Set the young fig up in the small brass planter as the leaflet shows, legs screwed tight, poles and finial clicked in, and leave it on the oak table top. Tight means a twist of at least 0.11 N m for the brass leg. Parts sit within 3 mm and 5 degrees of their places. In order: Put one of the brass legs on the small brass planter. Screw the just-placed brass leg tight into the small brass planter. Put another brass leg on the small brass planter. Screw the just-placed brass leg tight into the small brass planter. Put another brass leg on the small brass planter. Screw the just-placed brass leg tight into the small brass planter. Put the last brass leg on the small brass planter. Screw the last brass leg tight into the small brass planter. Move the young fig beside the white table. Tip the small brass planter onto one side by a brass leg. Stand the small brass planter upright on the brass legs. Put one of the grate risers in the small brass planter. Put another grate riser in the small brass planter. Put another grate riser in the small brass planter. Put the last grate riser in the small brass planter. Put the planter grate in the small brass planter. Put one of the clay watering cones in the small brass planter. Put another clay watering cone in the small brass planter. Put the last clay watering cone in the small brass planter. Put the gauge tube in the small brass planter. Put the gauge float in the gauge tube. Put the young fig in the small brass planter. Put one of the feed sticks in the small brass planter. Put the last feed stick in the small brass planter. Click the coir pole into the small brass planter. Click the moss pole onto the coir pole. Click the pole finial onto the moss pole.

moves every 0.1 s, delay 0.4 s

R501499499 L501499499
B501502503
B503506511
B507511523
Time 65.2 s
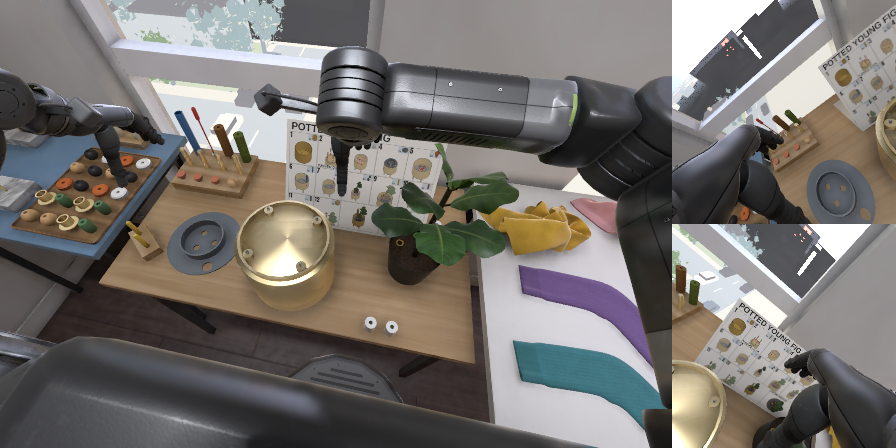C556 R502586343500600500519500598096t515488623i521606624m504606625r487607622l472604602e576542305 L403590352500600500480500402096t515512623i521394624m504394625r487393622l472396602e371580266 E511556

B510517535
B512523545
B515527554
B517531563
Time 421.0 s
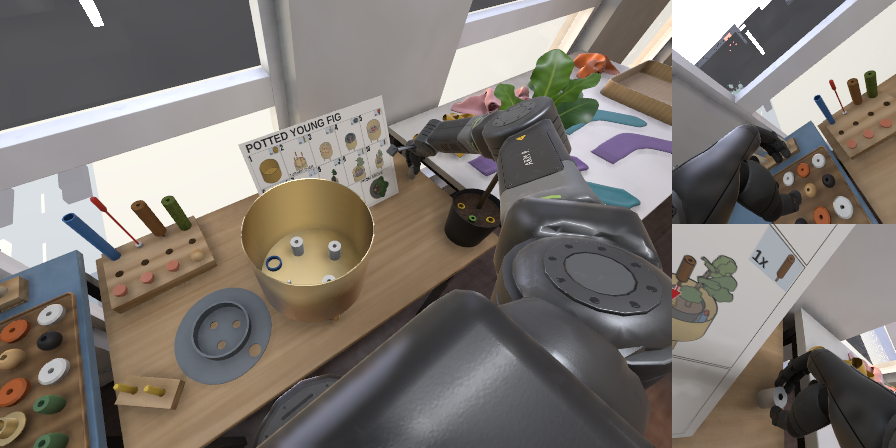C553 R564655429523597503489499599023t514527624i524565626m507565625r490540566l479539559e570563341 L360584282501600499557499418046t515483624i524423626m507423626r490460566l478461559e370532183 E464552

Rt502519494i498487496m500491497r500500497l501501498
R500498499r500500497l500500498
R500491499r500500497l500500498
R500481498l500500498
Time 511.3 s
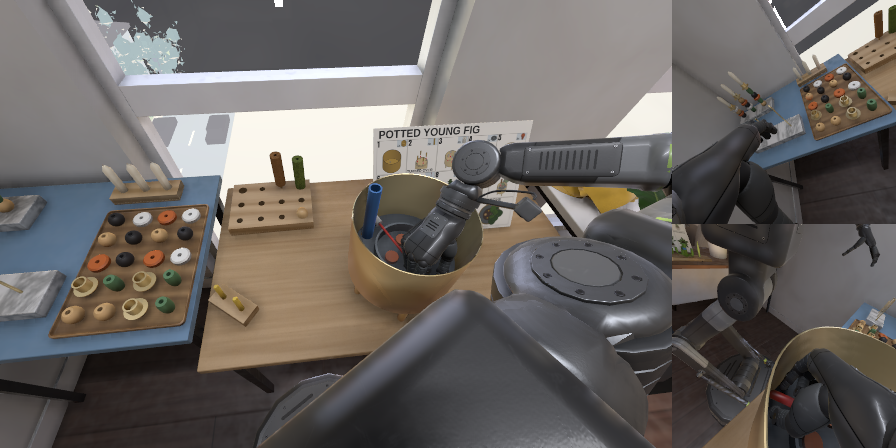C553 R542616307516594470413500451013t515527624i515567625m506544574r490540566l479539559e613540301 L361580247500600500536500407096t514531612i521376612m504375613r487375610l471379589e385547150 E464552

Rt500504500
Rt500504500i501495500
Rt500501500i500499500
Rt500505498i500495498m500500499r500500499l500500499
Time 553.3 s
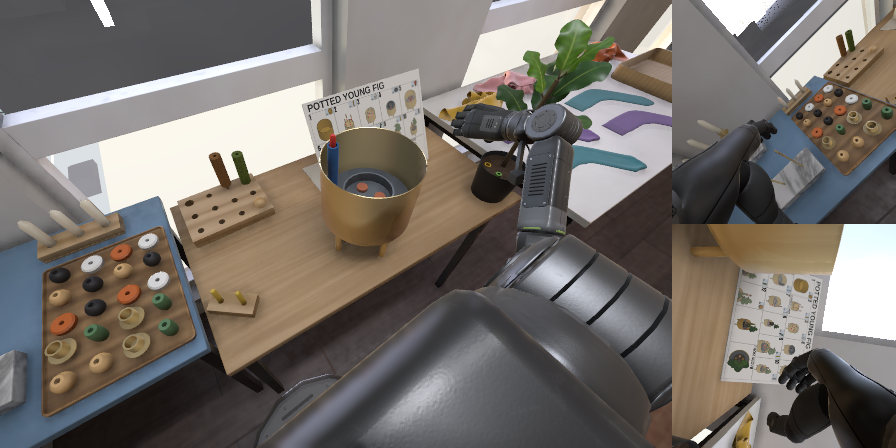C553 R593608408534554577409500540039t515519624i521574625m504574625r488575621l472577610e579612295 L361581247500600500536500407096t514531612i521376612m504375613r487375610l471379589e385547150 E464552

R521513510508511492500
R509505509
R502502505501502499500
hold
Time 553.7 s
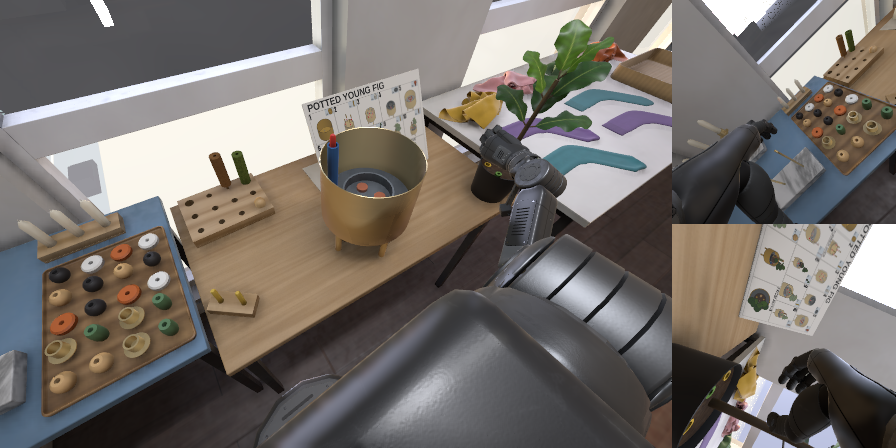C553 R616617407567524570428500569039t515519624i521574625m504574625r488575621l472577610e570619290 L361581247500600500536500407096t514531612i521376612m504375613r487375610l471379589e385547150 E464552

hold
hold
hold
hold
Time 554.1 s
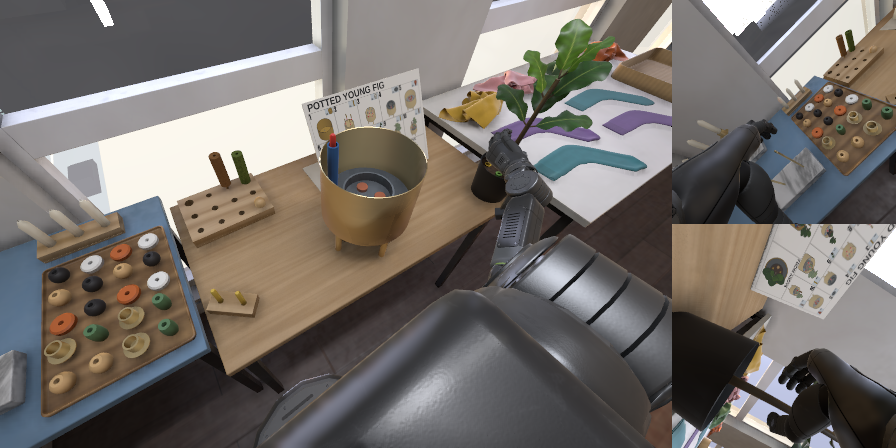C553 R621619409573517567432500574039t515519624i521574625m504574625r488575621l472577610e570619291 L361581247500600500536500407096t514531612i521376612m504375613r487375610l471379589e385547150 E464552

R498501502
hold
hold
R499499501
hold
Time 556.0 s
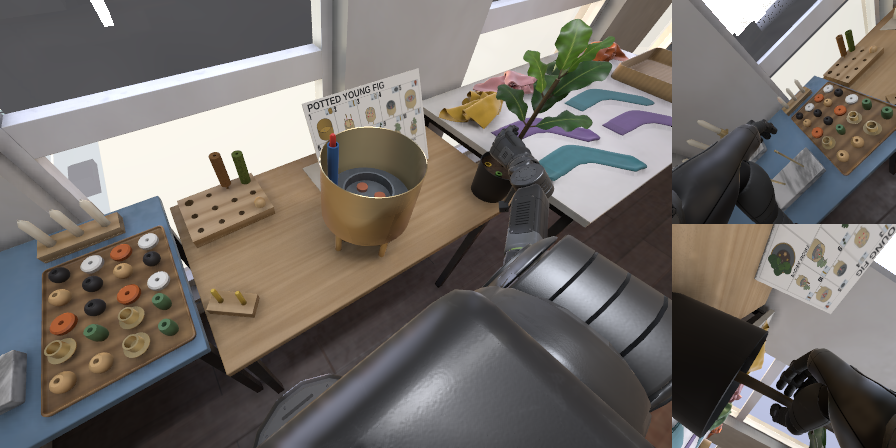C553 R627621416572517567432500573015t515531625i521563625m504560625r488562621l472565610e579612296 L361581247500600500536500407096t514531612i521376612m504375613r487375610l471379589e385547150 E464552

Rt500503499i500499500m500498499r500499499
Rt501516496i500495498m501494499r500498499l500499499
Rt503528490i499489495m501491497r500497499
Rt504535484i499484493m501490495r501496498l500499499
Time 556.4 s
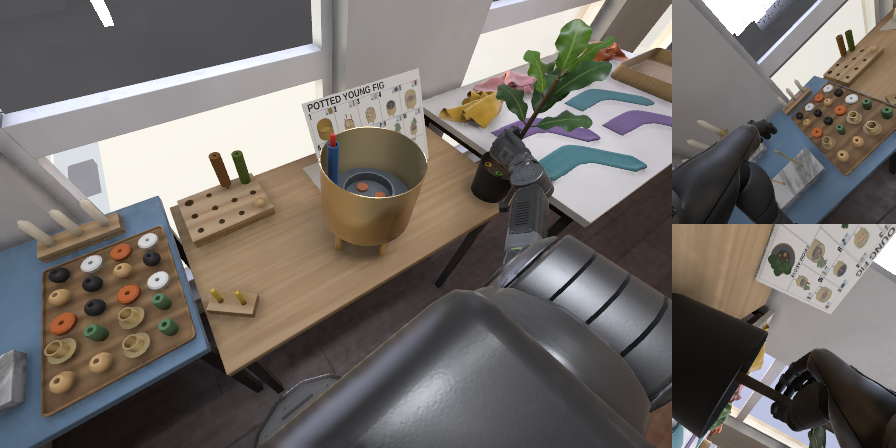C553 R627621416572517567432500573011t515532625i521559625m504558626r488559622l472558610e578612296 L361581247500600500536500407096t514531612i521376612m504375613r487375610l471379589e385547150 E464552

Rm500489495r501495498
Ri499483493
hold
hold
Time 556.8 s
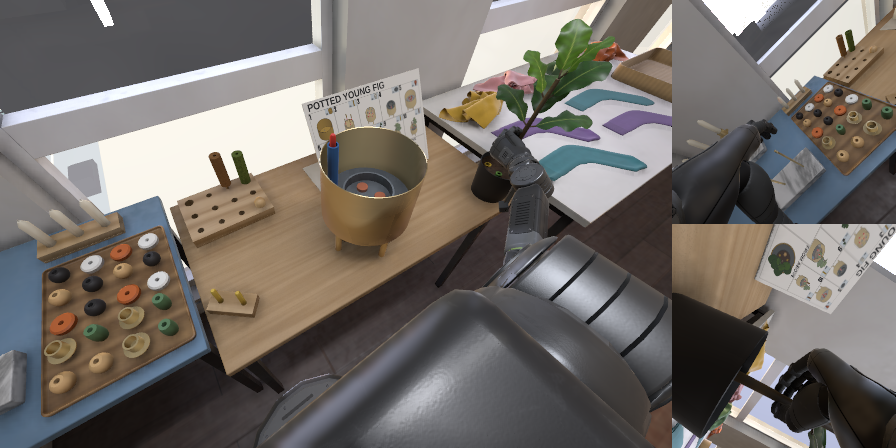C553 R627621416572517567432500573007t515535624i521558625m504558626r488559621l472555609e578612296 L361581247500600500536500407096t514531612i521376612m504375613r487375610l471379589e385547150 E464552

hold
hold
R499498500
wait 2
R499496500m502488494l501499500e495502502
R499494500e495502502
R499491500
R500489500
R500487500501501500500
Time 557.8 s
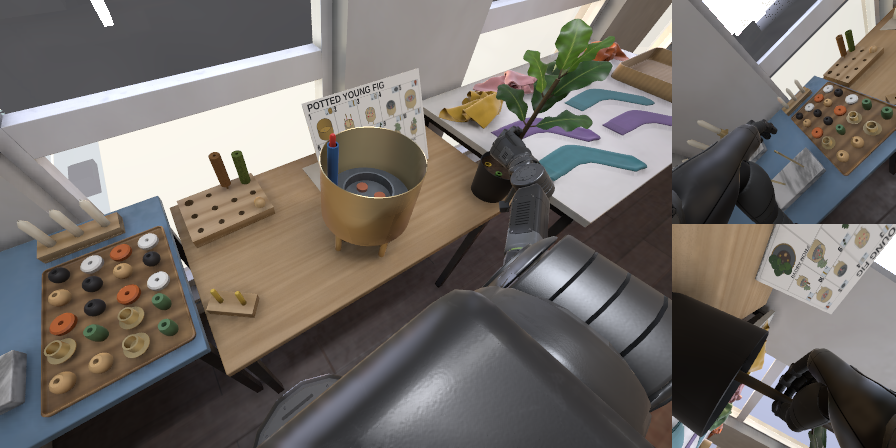C553 R627621416572517567432501573007t515535624i521558625m503558626r488559621l472555609e578613297 L361581247500600500536500407096t514531612i521376612m504375613r487375610l471379589e385547150 E464552

R499487500
R498489500
R498493500501500500500t499531485i499480491r500499500
hold
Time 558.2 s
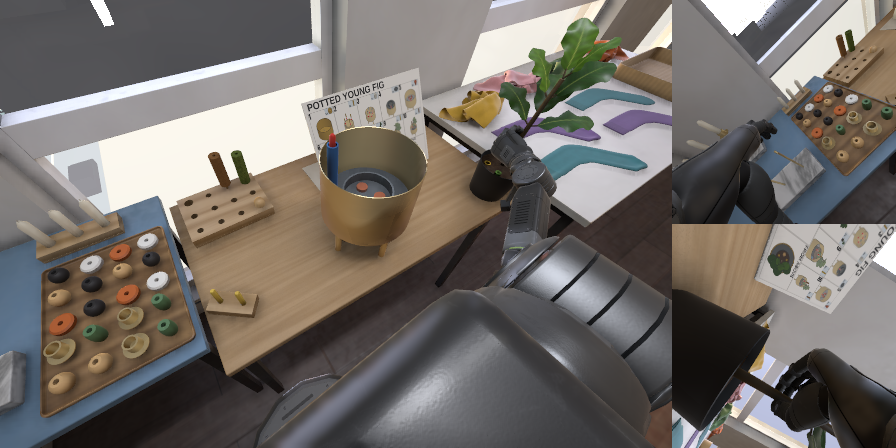C553 R627619416572518567432501573007t517536624i521559625m505557625r488557621l473554609e577613297 L361580247500600500536500407096t514531612i521376612m504375613r487375610l471379589e385547149 E464552

hold
R499496499
R499494499
R498491499
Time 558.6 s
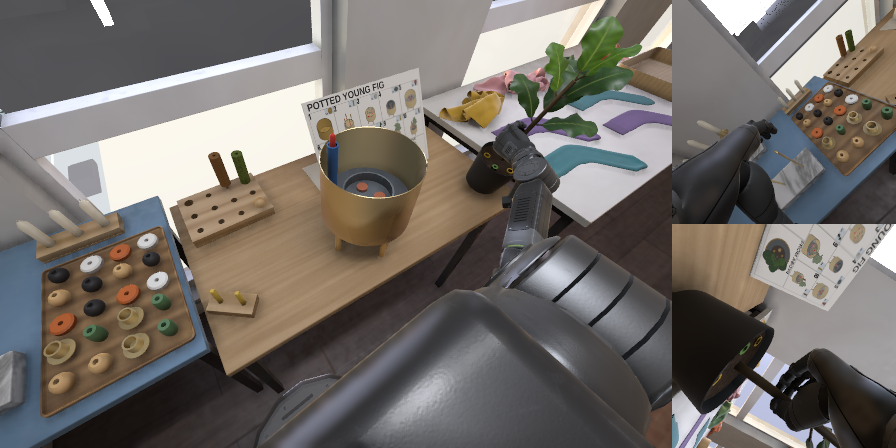C553 R627617416572518567432500574007t519536624i520560626m505557625r488556620l473554609e576613297 L361580247500600500536500407096t514531612i521376612m504375613r487375610l471379589e385547149 E464552

R496488499500497500500t498531486m500488494r500498499
R492486497500494499500
R486486494500490499500
R478488490499487499500
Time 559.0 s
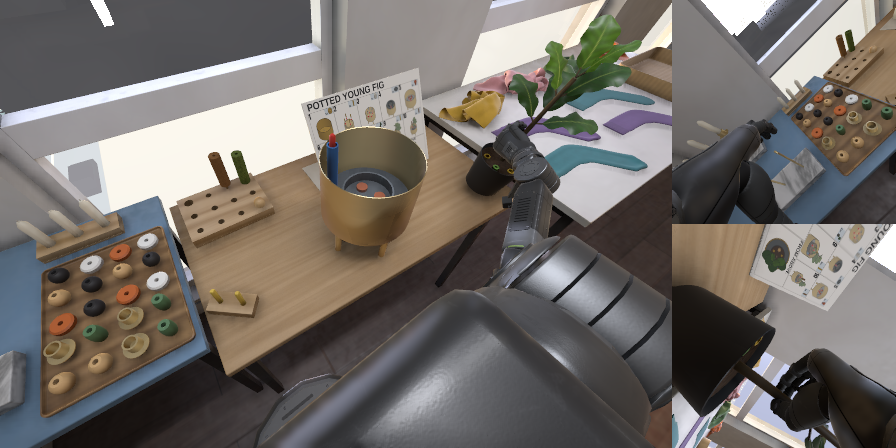C553 R627616416572518567432500573007t518536624i520559625m505557625r488556621l473554609e576613297 L361580247500600500536500407096t514531612i521376612m504375613r487375610l471379589e385547149 E464552

R471489488499483498500e512499482
R465492486499480497500
R462495485499477497500
R462497484498475497500t497531485r500499500
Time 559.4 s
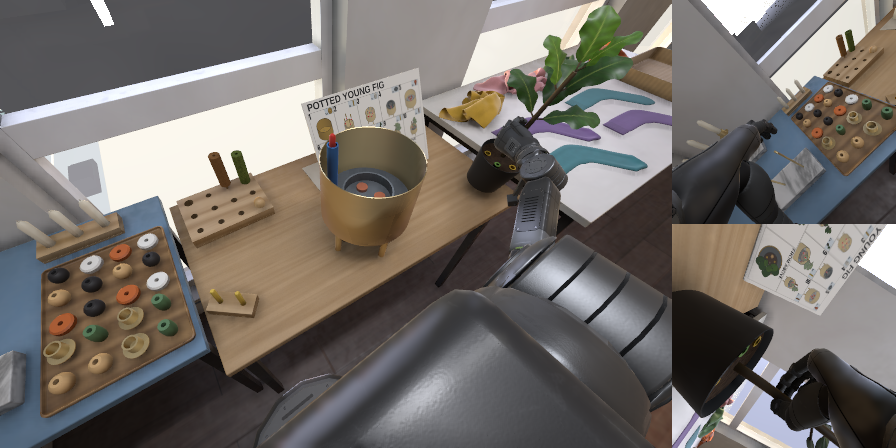C553 R623612415565518574425501566007t518536624i520559625m505557625r488556621l473554609e581612292 L361580247500600500536500407096t514531612i521376612m504375613r487375610l471379589e385547149 E464552

R462497483499474497500
R462498481500474497500
R462499480500475497500
R463499481500476497500
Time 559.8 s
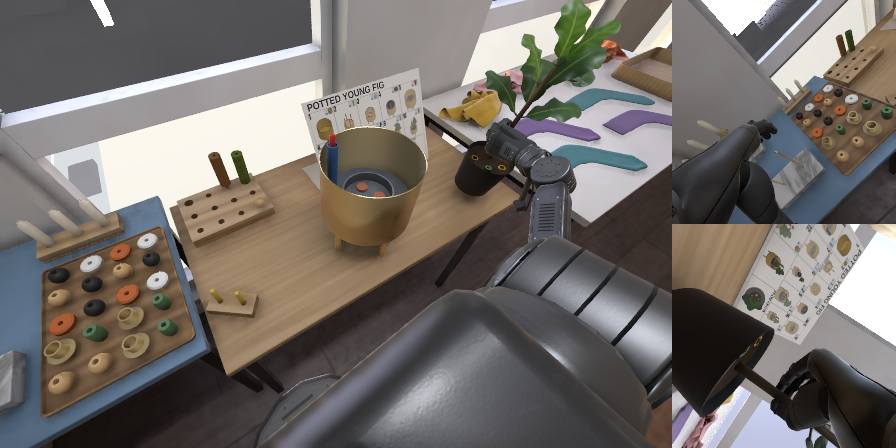C553 R608610409541517589409506541007t518536624i520559625m505557625r488556621l473554609e586611286 L361581247500600500536500407096t514531612i521376612m504375613r487375610l471379589e385547150 E464552

R464499482500478497500
R466499482500481498500t497530486m500487493r500498499
R471499484500484498500
R477499488500488499500
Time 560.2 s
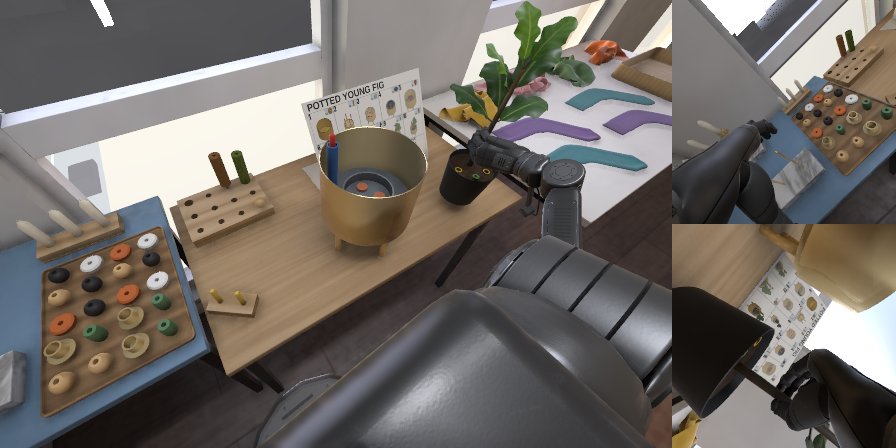C553 R591610402508517598401510506007t517536624i520559625m505557625r488556621l473554609e588610283 L361580247500600500536500407096t514531612i521376612m504375613r487375610l471379589e385547150 E464552

R484499492500491499500
R490500495500494500500t496530486
R495499498
R498499499500499500500
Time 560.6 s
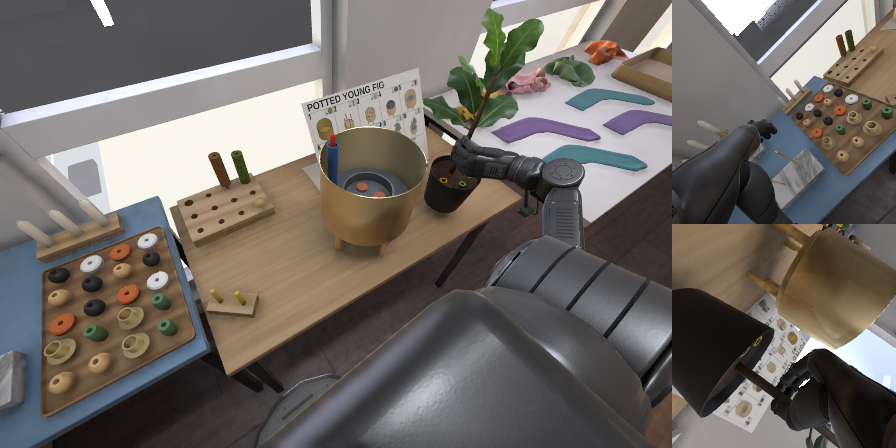C553 R578611395483517597403514481007t517536624i520559625m504557625r488556621l473554609e589610282 L361581247500600500536500407096t514531612i521376612m504375613r487375610l471379589e385547150 E464552

R499498500
hold
hold
R499494500t495530486r500499500
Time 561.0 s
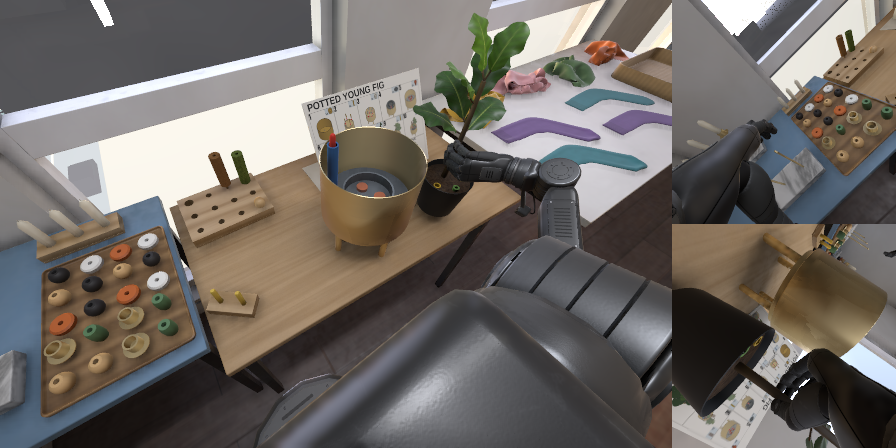C553 R574611393477517596404514474007t517536624i520559625m504557625r488556621l473554609e589610283 L361581247500600500536500407096t514531612i521376612m504375613r487375610l471379589e385547150 E464552

R498489500
R496481502
R494474504
R491467509501499500500
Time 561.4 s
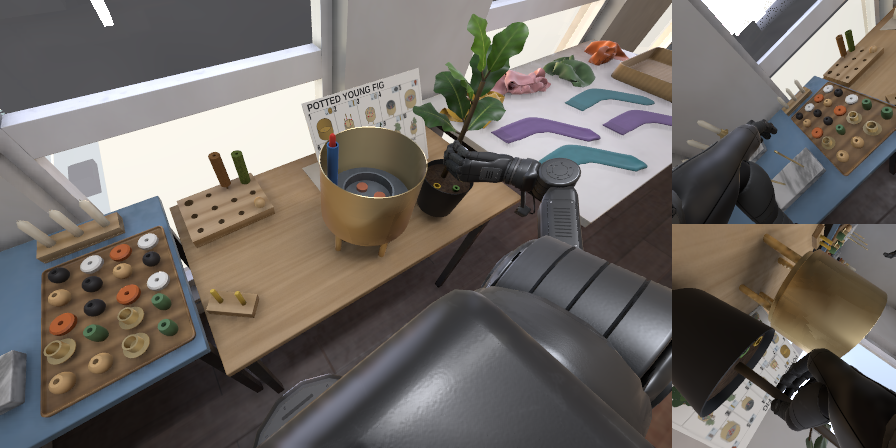C553 R574611393476518596404514474007t517536624i520559625m504557625r487556621l473554609e589610283 L361581247500600500536500407096t514531612i521376612m504375613r487375610l471379589e385547150 E464552

R487461513501497500500
R484456516500494500500e512479526
R484454518500492499500e513473532
R484452519500489499500t494530486r501498499e511468537
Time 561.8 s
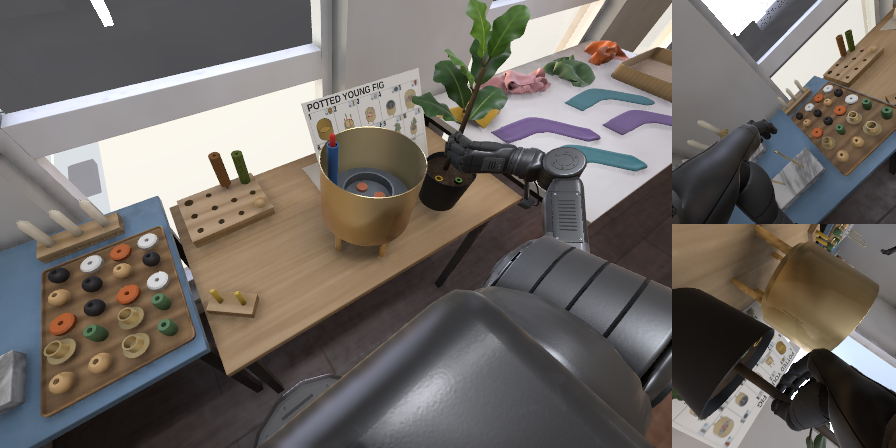C553 R572602395476517596405514474007t516536624i520559625m504557625r487556621l473554609e591607285 L361580247500600500536500407096t514531612i521376612m504375613r487375610l471379589e385547150 E464552

R484452518500487500500e508465539
R484452517500485500500e505461540
R483452515500484500500e504455540
R483452512500482500500
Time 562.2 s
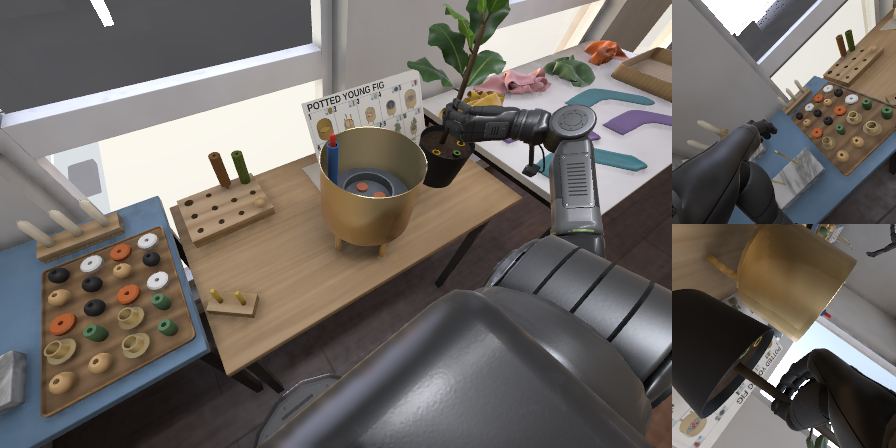C553 R566587401468518593407515465007t516536624i520559625m504557625r487556621l473554609e594600294 L361581247500600500536500407096t514531612i521376612m504375613r487375610l471379589e385547150 E464552

R483454508501482499500
R485460504501485499500
R488469499500488500500
R489475497500489500500
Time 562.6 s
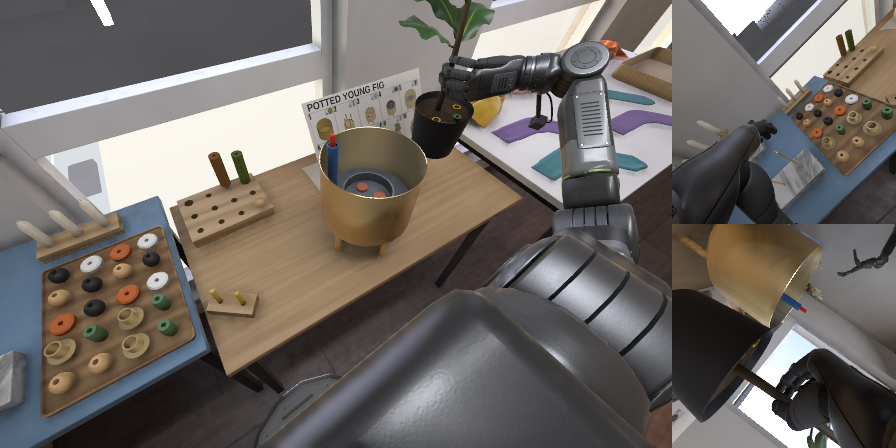C553 R559568408448518583418514445007t516536624i520559625m504557625r488556621l473554609e597584311 L361581247500600500536500407096t514531612i521376612m504375613r487375610l471379589e385547149 E464552

R488475496501489500500
R482471490501487500500
R475467482501485500500
R470469474501484500500
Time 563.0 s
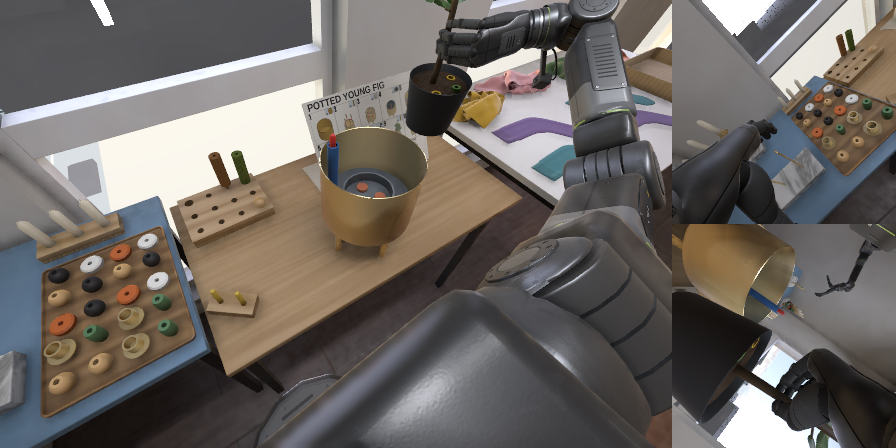C553 R552553409430519569433515427007t515536624i520559625m504557625r488556621l473554609e595563324 L361581247500600500536500407096t514531612i521376612m504375613r487375610l471379589e385547149 E464552

R468476468500486500500e496500503
R468483463500487500500e504503496
R469488460500488500500e507505494
R469493459500489500500m500487493r500499500e508508492
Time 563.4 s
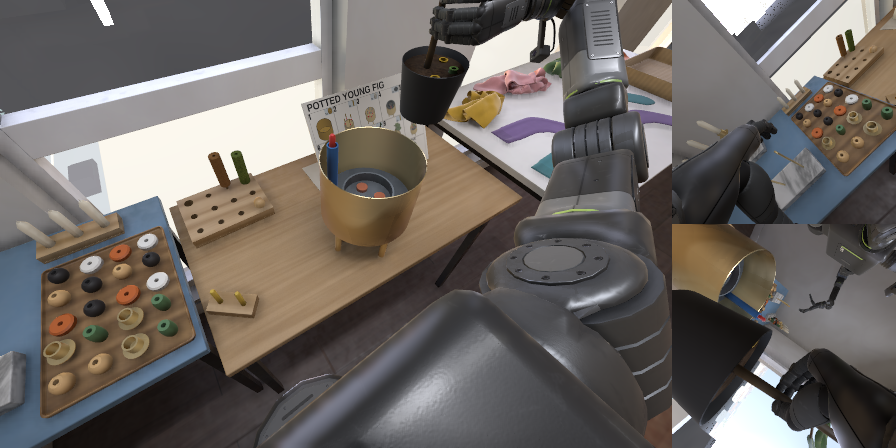C553 R543542402417519553449516415007t515535624i520558625m504557625r488556621l473554609e589559330 L361581247500600500536500407096t514531612i521376612m504375613r487375610l471379589e385547149 E464552

R469497460500490500500e508510490
R471501463501491500500e506511491
R474504466501492501500e504513492
R480508473500495501500
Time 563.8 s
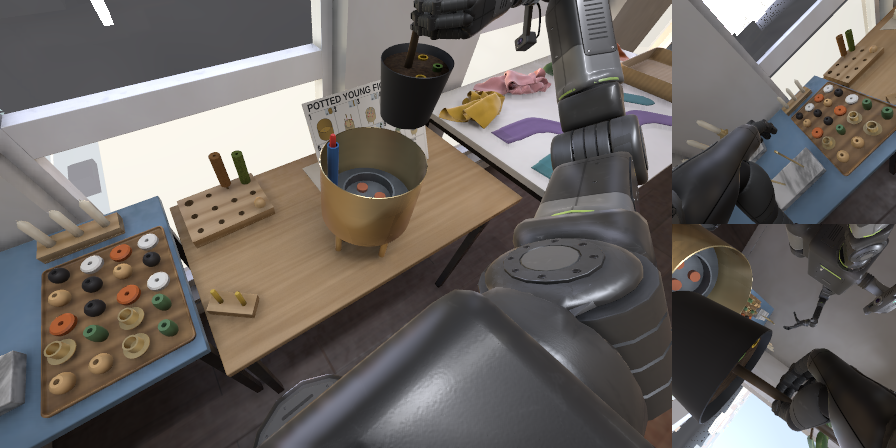C553 R529538386410520538465516408007t515535624i520559625m504557625r488556621l473554609e591561328 L361581247500600500536500407096t514531612i521376612m504375613r487375610l471379589e385547149 E464552

R486510480
R492510489
R496508495
R499503499
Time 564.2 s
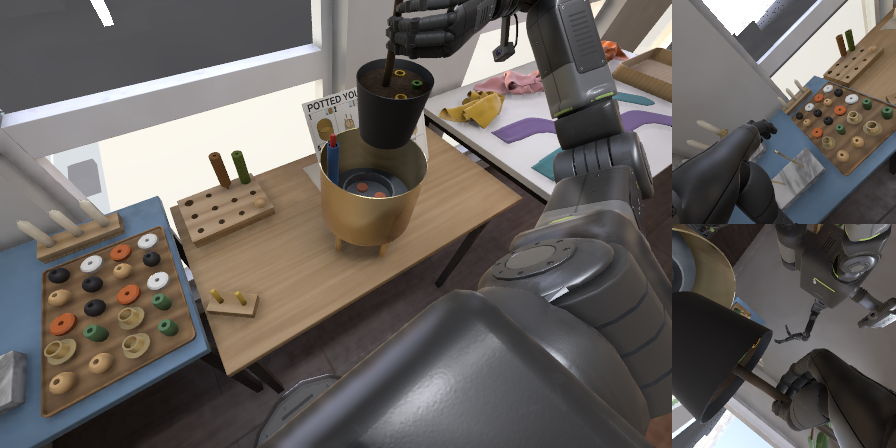C553 R519540372406520528474516405007t515535624i519559625m502556625r488556621l473554609e594566325 L361581247500600500536500407096t514531612i521376612m504375613r487375610l471379589e385547150 E464552

hold
hold
hold
hold
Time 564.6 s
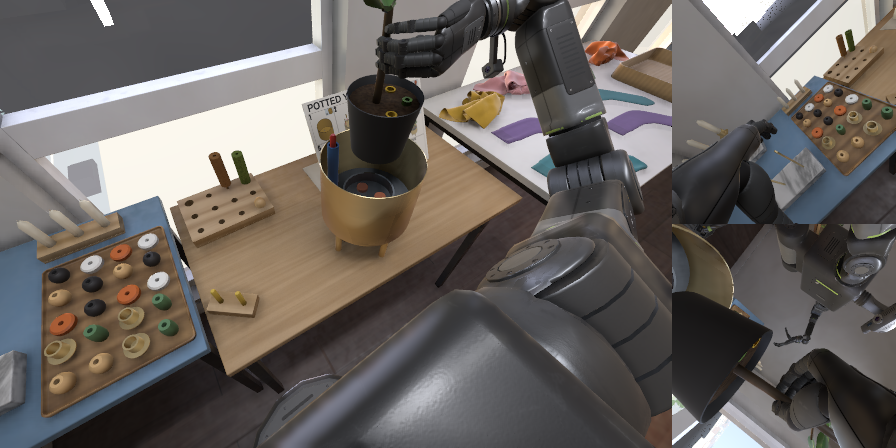C553 R517545369406519528475516405007t515535624i519559625m502556625r488556622l473554609e593571323 L361581247500600500536500407096t514531612i521376612m504375613r487375610l471379589e385547150 E464552

hold
R500498498
hold
hold
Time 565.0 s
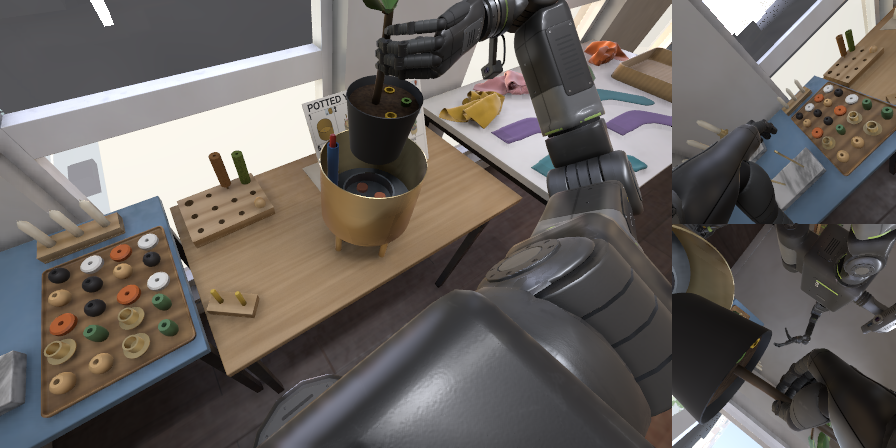C553 R517544369406519528475516405007t515535624i519559625m502556625r488556622l473554609e593571323 L361581247500600500536500407096t514531612i521376612m504375613r487375610l471379589e385547150 E464552

hold
R499500499
R499504499500501500500
R498511498499502500500
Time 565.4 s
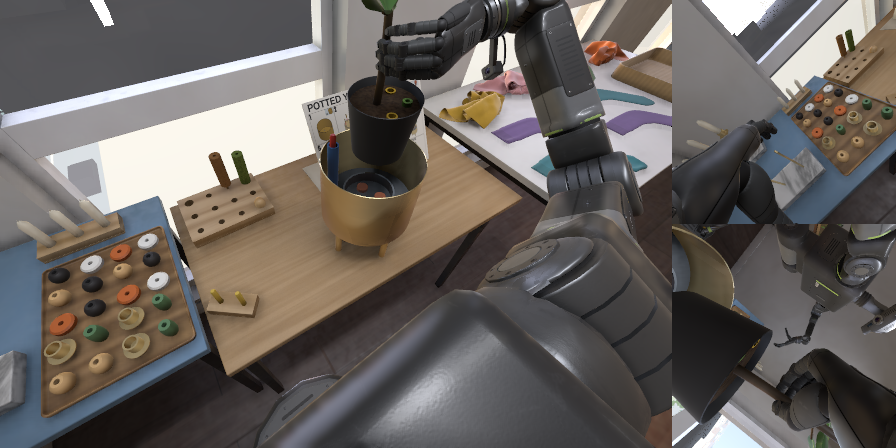C553 R517545369406519528475516405007t515535624i519559625m502556625r488556622l473554609e593571323 L361581247500600500536500407096t514531612i521376612m504375613r487375610l471379589e385547149 E464552

R498517498e501514492
R497520497499502501500e501517490
R497521498499503501500
R497523498499503500500
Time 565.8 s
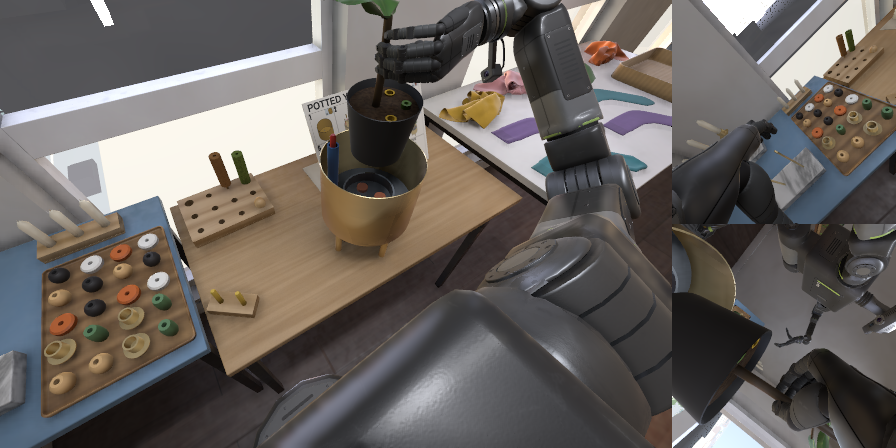C553 R517546369406520529474516405007t515535624i519559625m502556625r488556622l473554609e593572323 L361581247500600500536500407096t514531612i521376612m504375613r487375610l471379589e385547150 E464552

R498523498499502500500
R498523498
R499524499e499514490
R499523499e500511491
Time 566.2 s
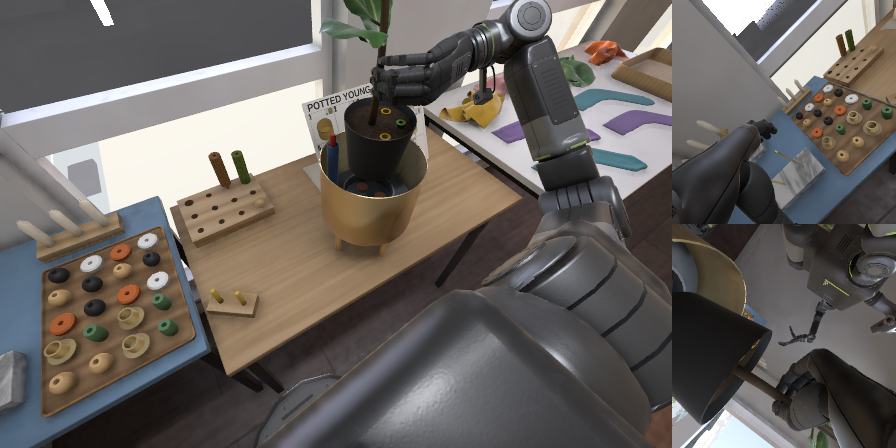C553 R516556368407519532470514406007t515535624i519559625m502556625r488557622l473554609e593579319 L361581247500600500536500407096t514531612i521376612m504375613r487375610l471379589e385547150 E464552

R500521499t495530486r500498499e500510492
R500514499
R500507500
R499502500
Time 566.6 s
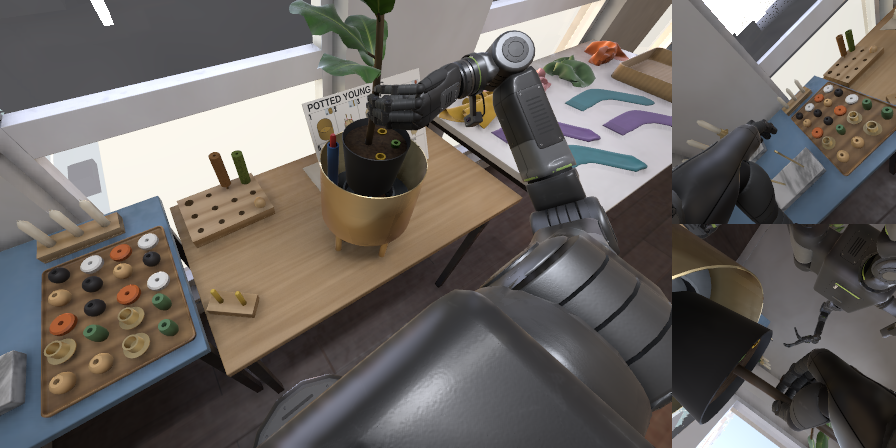C553 R515568368408519533469513406007t515535624i519558625m502556625r488557622l473554609e592587314 L361581247500600500536500407096t514531612i521376612m504375613r487375610l471379589e385547150 E464552

hold
hold
hold
hold
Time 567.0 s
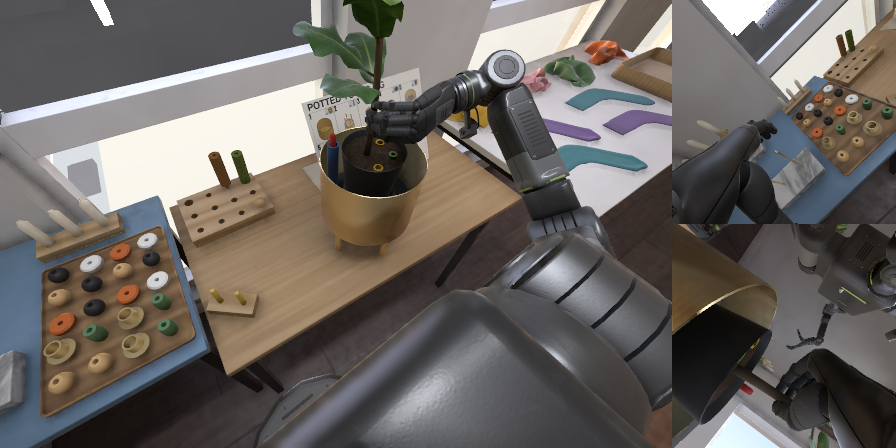C553 R515573368408519533469513406007t514535624i519558625m502556625r488556621l473554609e592590313 L361580247500600500536500407096t514531612i521376612m504375613r487375610l471379589e385547150 E464552

R501497499500501500500
hold
R500498499
R500499499
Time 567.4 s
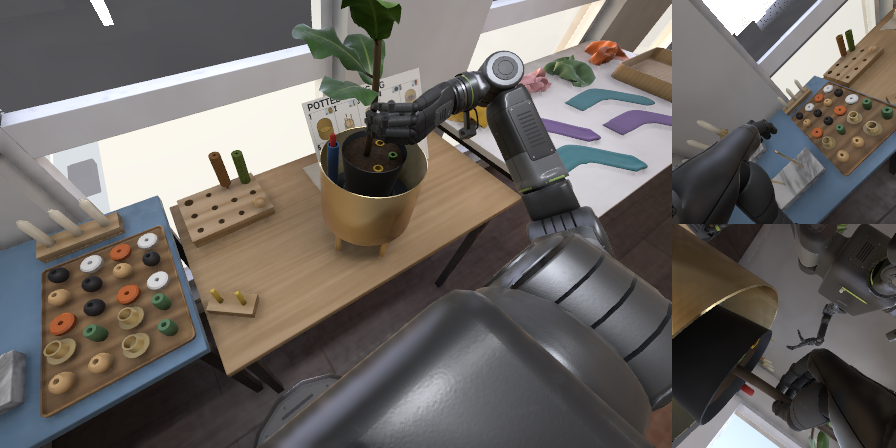C553 R515573368408520533469513406007t514535624i519558625m502556625r488556621l473554609e592590313 L361580247500600500536500407096t514531612i521376612m504375613r487375610l471379589e385547150 E464552

R500502499m503487492r500499500
R499503500
R499504500
R500503500
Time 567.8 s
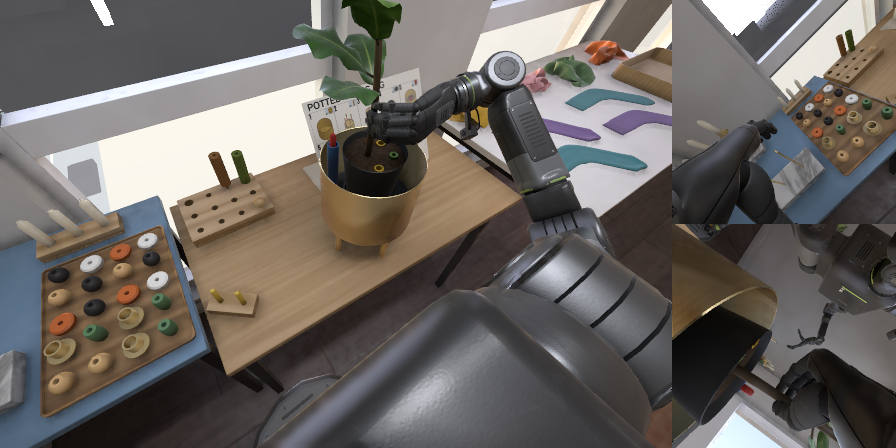C553 R516573368408520534468513406007t514535624i519558625m502556625r488556621l473554609e592590312 L361580247500600500536500407096t514531612i521376612m504375613r487375610l471379589e385547150 E464552

R500504499
R500503500
hold
hold
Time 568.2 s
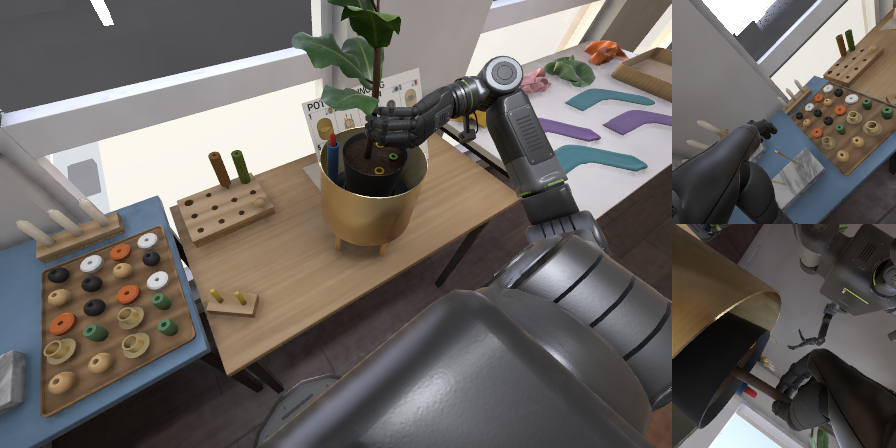C553 R516575368408520534468513406007t515535624i520558625m506557625r488557622l473554609e592591311 L361581247500600500536500407096t514531612i521376612m504375613r487375610l471379589e385547150 E464552

R499498499
hold
hold
R499497499500501500500
